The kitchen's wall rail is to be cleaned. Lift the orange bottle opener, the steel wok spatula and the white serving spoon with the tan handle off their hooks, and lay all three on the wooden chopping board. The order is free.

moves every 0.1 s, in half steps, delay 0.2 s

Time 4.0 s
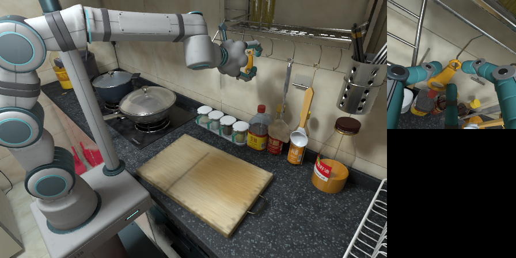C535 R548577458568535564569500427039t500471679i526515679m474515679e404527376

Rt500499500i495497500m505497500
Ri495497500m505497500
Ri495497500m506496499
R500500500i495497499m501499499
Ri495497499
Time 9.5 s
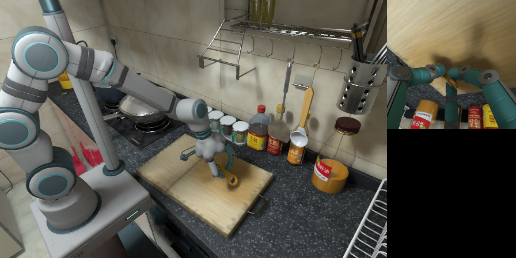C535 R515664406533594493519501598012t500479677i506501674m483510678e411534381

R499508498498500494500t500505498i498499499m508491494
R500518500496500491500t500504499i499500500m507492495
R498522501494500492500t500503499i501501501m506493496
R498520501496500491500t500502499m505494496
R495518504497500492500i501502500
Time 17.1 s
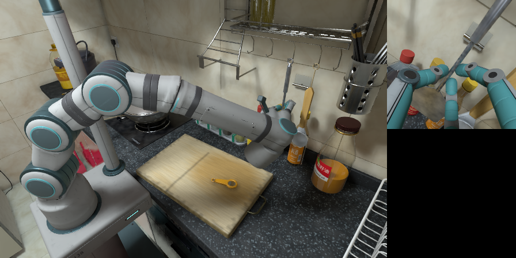C535 R574615431549509587587500451015t500484680i515509680m484509680e450553367

Rt500520489i480487485m521486485
Rt500519489i484487487m515487488
Rt500519489i486487489m513487490
Ri487487489m512487490
hold
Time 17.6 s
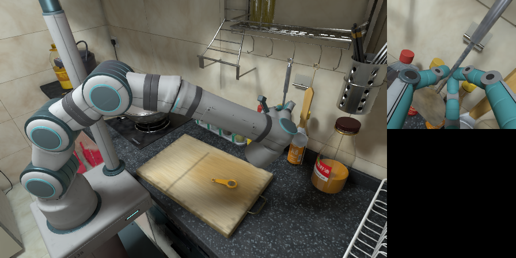C535 R574615431549509587587500451004t500486679i508507676m492507676e450553367

hold
R496496498i488486489m511486490
R492494493
R490492490
R488490487
R485486486i489486490m510486490
R482484483
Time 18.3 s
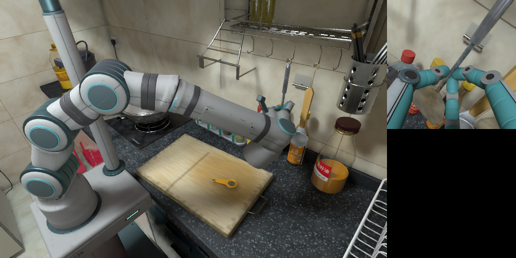C535 R573614430549509587587500451003t500486679i508507676m492507676e449551367

R479482478
R474482475t500520488i490486491m509486492
R465488474500500503500
R457496473501502504500
R446504475501508514500
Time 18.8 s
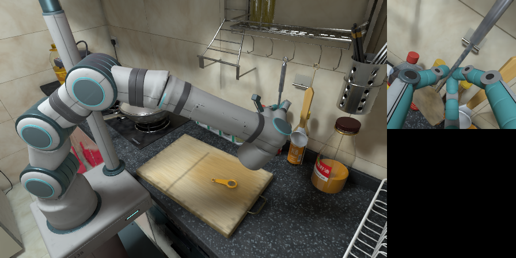C535 R567610425549509587587500451003t500485679i508506676m492506676e444547365

R436514485498514527500t500521487i491486491m508486492
R433520498497520535500
R435528507497524540500i492485492
R438532514496524541500
R441534522497522542500i493485492m507485493
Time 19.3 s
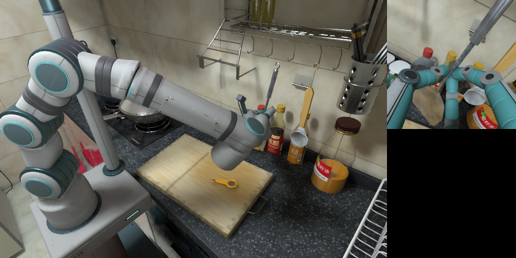C535 R552613420556519581580515442003t500485679i508506676m492506676e428537365

R445534527497522542500
R446536528497524542500
R448536527496524541500
R449534526496522541500t500523486i494486492m506485492
R455530524498520537500
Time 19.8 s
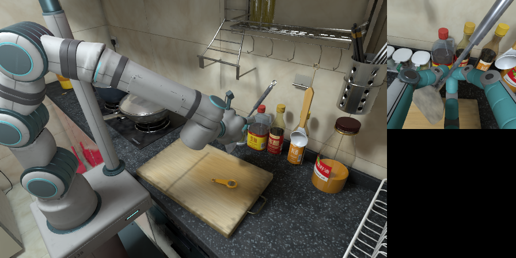C535 R537624425560543567554540426004t500485679i508505676m492506676e410529370

R460528523497520532500m505485493
R463528521496518531500
R464524519497518530500
R464526519499518528500i495485493m505486493
R464526519499516528500
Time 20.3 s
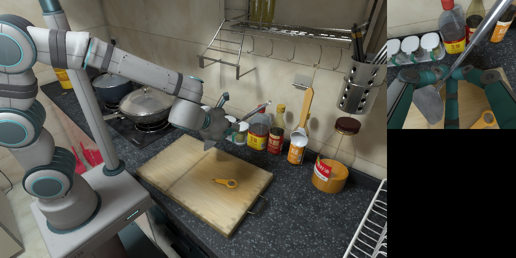C535 R524633431554564554523551417004t500485679i508505676m492505676e403526372

R466528518497518530500
R466530518497520530500
R463532521497520532500
R458540524498522537500
R457546523497524540500t500524485
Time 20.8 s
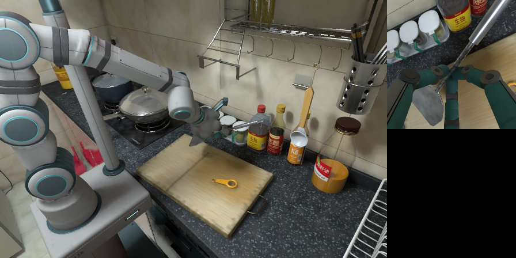C535 R515640435544577546498552415004t500485679i508505676m492505676e402525375

R458550521499526541500
R464550519499524538500
R470552517498520534500
R478550514499514526500
R485548506500508513500
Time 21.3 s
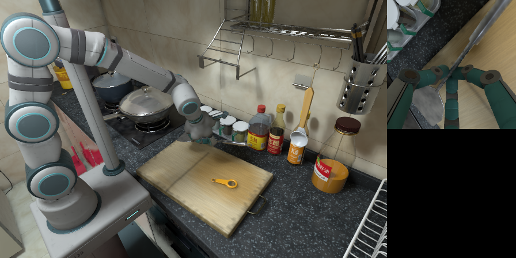C535 R503655441521591536459542419004t500485679i508505676m492506676e409527382

R494536502501502504500
R497516500
R500500500500500500500
hold
hold
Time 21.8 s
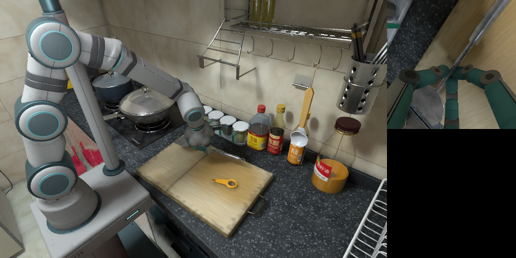C535 R499665443512593535449536422004t500485679i508505676m492506676e416530387

R500512500
R500526500
R499534498
R502534499
R500530500
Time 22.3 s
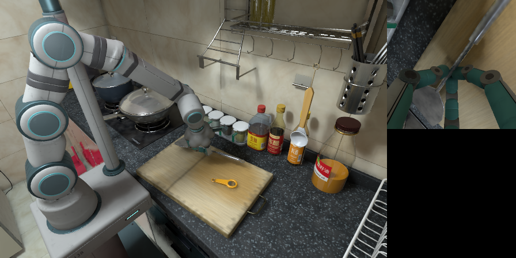C535 R499667444512593534449535422004t500485679i508505676m492506676e418531388

R500522500t500518489i496490495m504490495
Rt500506497i499496499m501496499
R499500498t500499500i501501500m499501500
R499498498t500497500i503502501m497502500
Rt500496499i505503500m496503500
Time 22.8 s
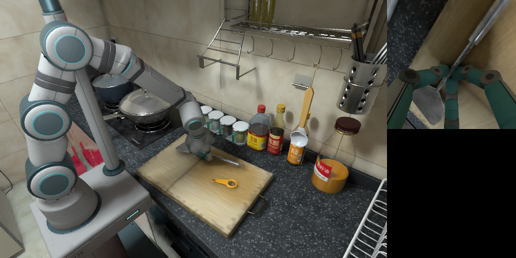C535 R499675444512593535449536422004t500484679i508505676m491506676e421533390

R500498500t500490499i514507502m486507502
Ri517509502
Rt500494500i517509503m490505502
Rt500499500i515508504m493503502
R497500500i512507504m495503502
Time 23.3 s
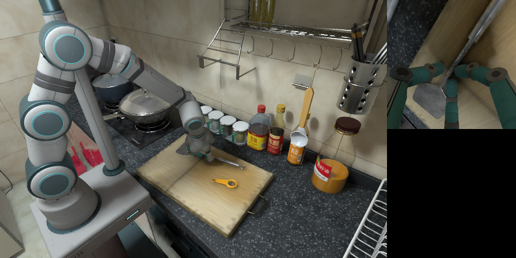C535 R499674443512593535449536422025t500474679i517510676m481511677e421533390

R499486498i511507505
R500470497m499501501
R509446496499496496500i502503503m502499500
R518428491498492487500t500493500i500501499m496503499
R529420485496486475500t500492500i499499498m494503499
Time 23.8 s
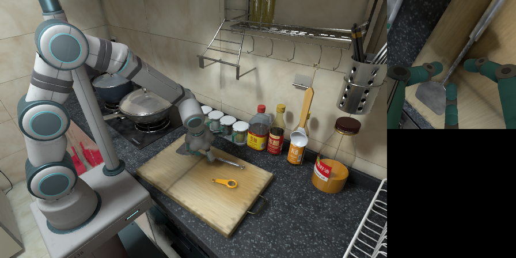C535 R499671443512593535449536422043t500472679i532518680m474515680e419532389

R540422477496478465500
R554430469494476459500
R563440465494476459500
R569448463494476459500
R571450461494476459500
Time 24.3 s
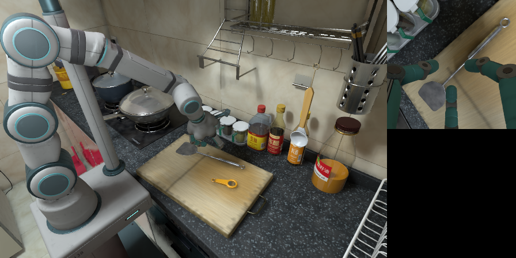C535 R509650438530589535472543414051t500465679i531518679m469518679e407526380

R565456463494478462500
R560460467495480464500
R556464468496482468500
R553466470495482471500
R551466471495482471500
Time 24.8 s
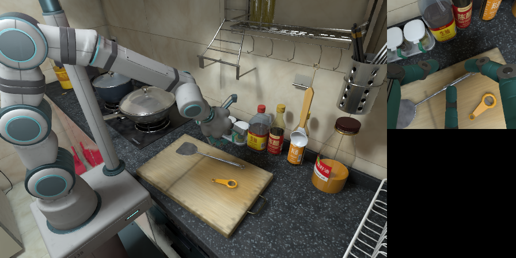C535 R528637428552576540507543410052t500464679i531518679m469518679e406526376

R551466471495482471500e510518487
R555464471497482470500e509528486
R559462468497480467500e514534485
R562460466496478465500e521532484
R565456463495478464500
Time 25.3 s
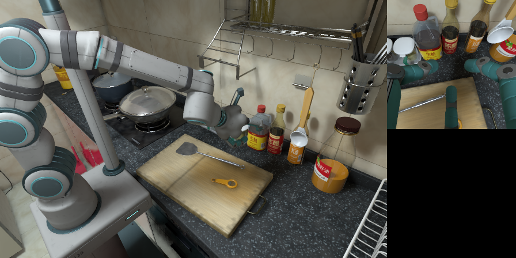C535 R543627421564561547533534412052t500464679i531518679m469518679e409529373

R568454461495476461500
R571452459496474458500
R571454461495476461500
R568456464497480467500
R559464468498486477500
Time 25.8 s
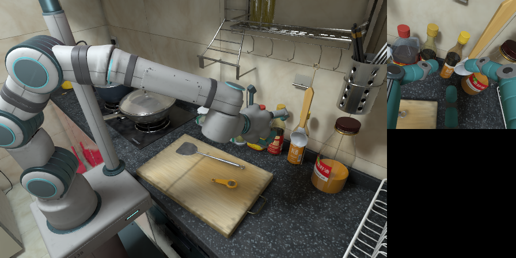C535 R561615411570540559559513421052t500464679i531518679m469518679e418538368

R545470473499494488500
R528480487
R511492494
R502500499
hold
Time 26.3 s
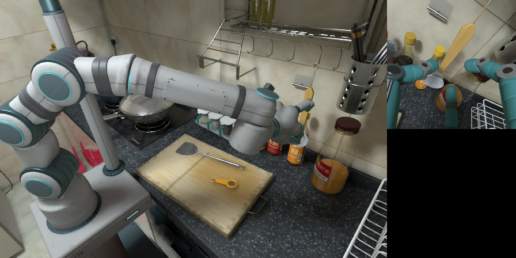C535 R575605404569530566569500427052t500464679i531518679m469518679e429543365

hold
R510502513
R525504526
R538508537
R544508542t500503500i498499500m502499500
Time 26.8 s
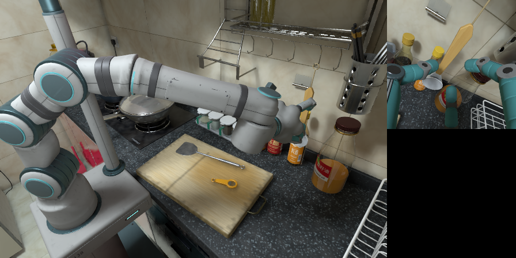C535 R577605405569529566569500427052t500464679i531518679m469518679e430544365

R540506540t500506500i496498500m504498500
R530504530i496498500m504498500
R517502520t500506500i495498500m504498500
R508500507t500506500i496498500m504498500
R502500503t500505500i496498500m504498500
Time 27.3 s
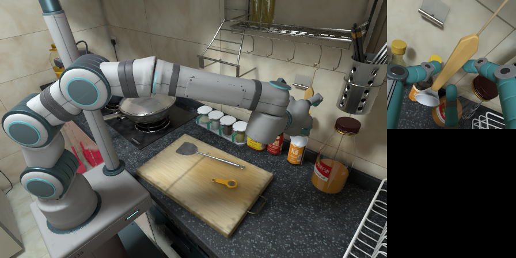C535 R587607415569530566569500427043t500470679i528516679m472516679e439549368

R501500502t500506500i496497500m504498500
Rt500501500i495497500m504498500
Ri500500499m501499500
Rt500506497i494496496m506496497
Rt500513494i488492493m512493493
